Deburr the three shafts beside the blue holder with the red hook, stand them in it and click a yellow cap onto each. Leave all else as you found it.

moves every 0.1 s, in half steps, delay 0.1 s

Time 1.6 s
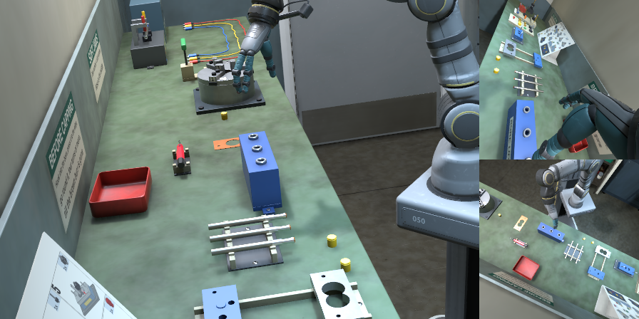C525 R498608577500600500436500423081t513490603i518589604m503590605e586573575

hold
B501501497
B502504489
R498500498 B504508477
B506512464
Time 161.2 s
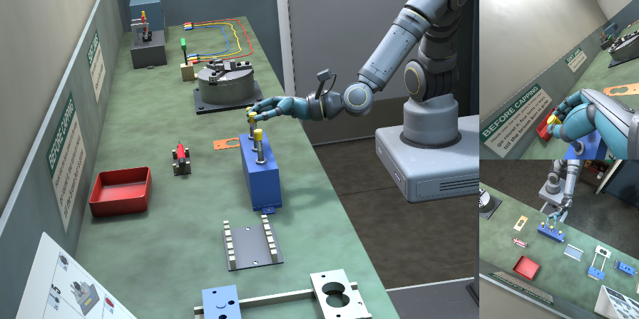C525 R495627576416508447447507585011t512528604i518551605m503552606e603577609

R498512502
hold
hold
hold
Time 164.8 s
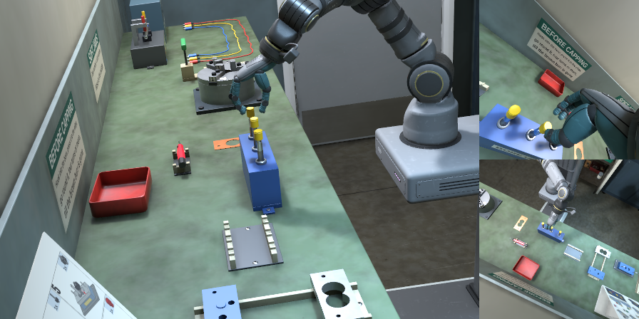C525 R494622575499600498401500516027t513519604i518559605m504560605e566582640

hold
hold
hold
R500498500t500504500i500496500m500496500
R500498500498500502500
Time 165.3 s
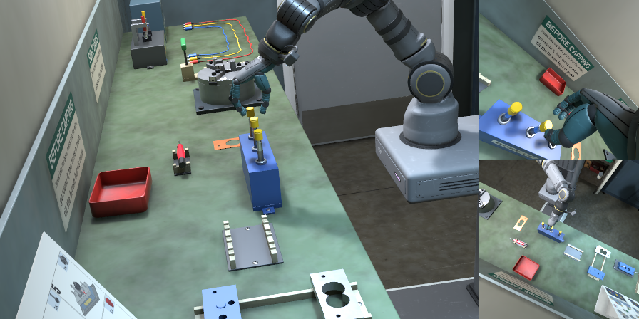C525 R494622575500600500401500515027t513519604i518559605m504560605e564583639

Ri500495500m500496500
Rt500503500i500495500m500496500
R498500502t500503500i500495500m500496500
Ri500495500m500496500
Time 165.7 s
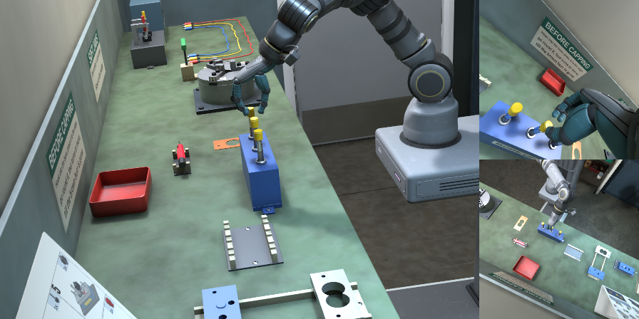C525 R494622575500600500401500515017t513524604i518552605m504554605e565582639

R498504502t500503500i500495500m500496500
R500506502t500503500i500495500m500496500
R500510502t500503500i500495500m500496500
R500514502t500503500i500494500m500495500
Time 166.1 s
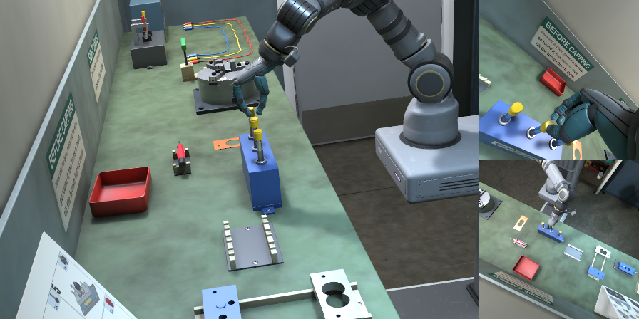C525 R494623575500600500401500515008t513527604i518546606m504549605e564582639

R500514500t500503500m500495500
R500516500t500503500m500495500
R500514500t500504500m500496500
R500516502
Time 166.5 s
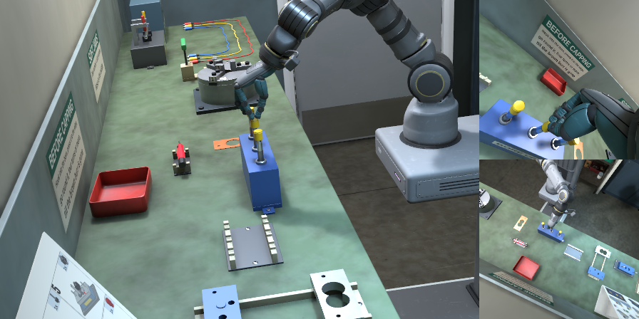C525 R494625575499600500401499515000t513530604i518542605m504543605e564582639

R500518502t499504500
R502520500t500504499i499496499
Rt500506498i499495498m500499500
R500522500
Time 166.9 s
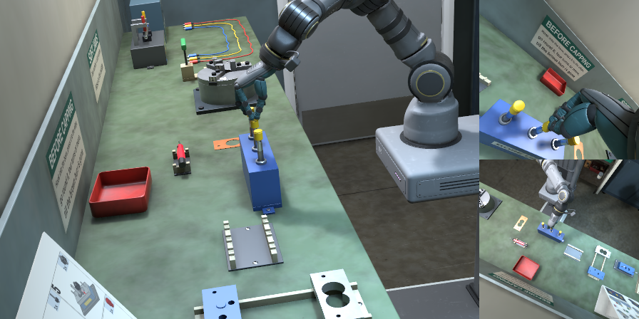C525 R494625575499600499401499515000t513532605i518541605m504542605e564582639

hold
hold
R498484500t500503499i500499500m500502501
R500448500t500493500i501513503m500512502
R514418502t500482501i501522502m500523502
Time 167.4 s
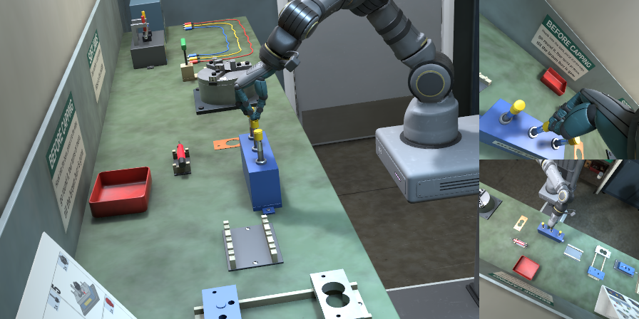C525 R494624575500600500401500515000t512532604i517540605m504543604e564583639

R532402505t500480500i500524501m500523500
R554406506t500485500i500519498
R568410506
R568424506i500505499
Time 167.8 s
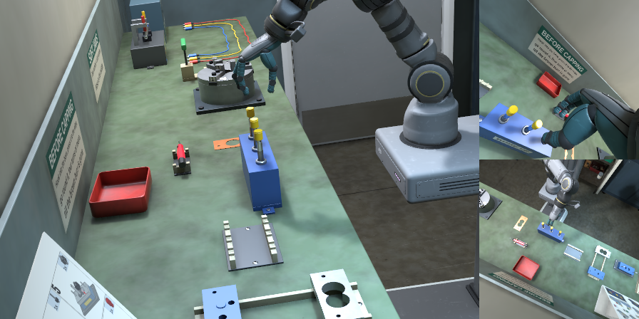C525 R499609576499600499401500515041t512512605i518565606m503567605e568580638

R558440506
R536464505
hold
hold
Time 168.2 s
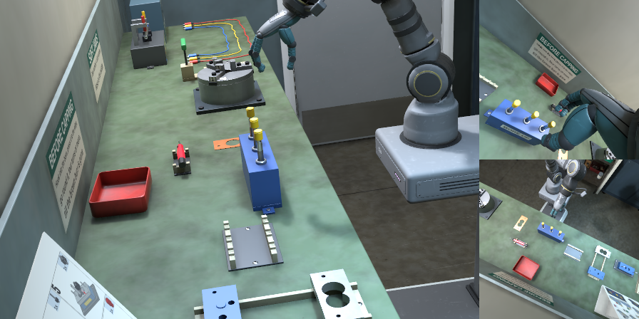C525 R508600576499600499401499515045t512510605i518568605m503568605e575576639

hold
hold
hold
hold
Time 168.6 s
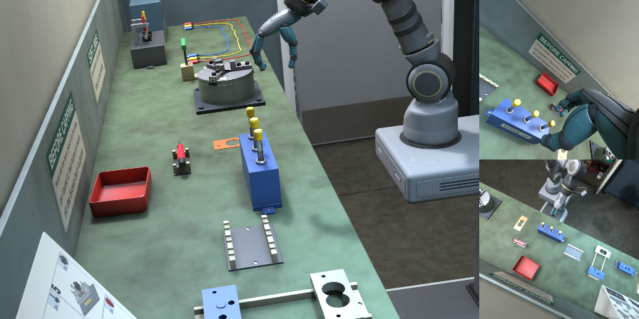C525 R508600576500600500401500515045t512510605i518568605m503568605e576576639

hold
hold
hold
hold
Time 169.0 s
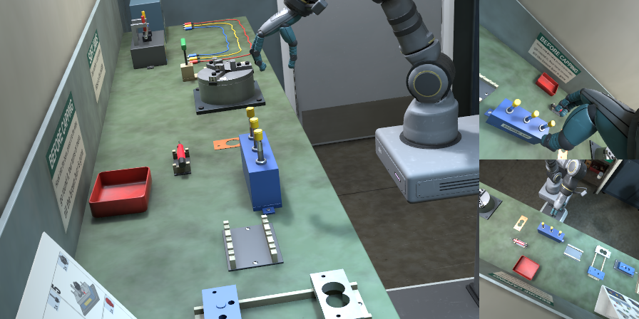C525 R508600576500600500401500515045t512510605i518568605m503568605e575576639

done
